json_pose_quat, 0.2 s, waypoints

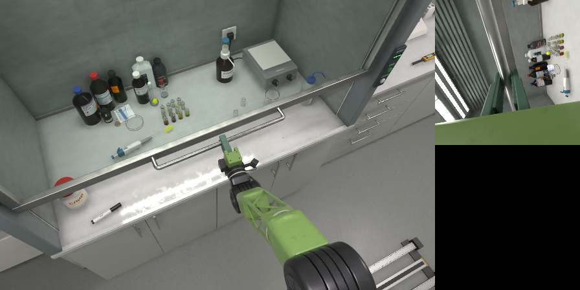R 736 -85 1253, 99 -12 0, 0 0 -100, 16. Camera 182 200 2184, 48 -23 -85, -43 -90 0
{"arm": {"position": [0.736, -0.085, 1.253], "rotation": [0.470, -0.468, 0.528, -0.531], "gripper": 0.016}}

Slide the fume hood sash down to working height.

{"arm": {"position": [0.735, -0.085, 1.246], "rotation": [0.467, -0.471, 0.529, -0.529], "gripper": 0.000}}
